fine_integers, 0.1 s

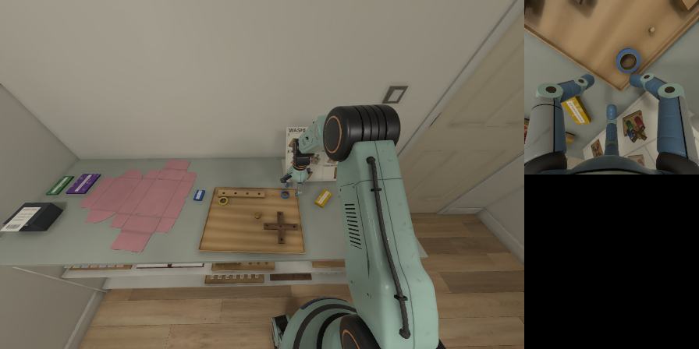R 555 -31 85, 0 0 -100, 100 -2 0, 58, tips 0 -37 147, 32 19 147, -32 19 147. Base. Head -8 48. Camera 47 200 766, 67 -9 -74, -13 -99 0
55517,-3129,8455,22469,21943,-77,5800,0,-3683,14661,3243,1871,14674,-3173,1851,14656,0,0,0,-1325,8315

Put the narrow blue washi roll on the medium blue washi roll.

56613,-14,7057,22821,21551,24,5823,0,-3747,14657,3296,1905,14672,-3203,1833,14654,6,2,-1,-1315,8315
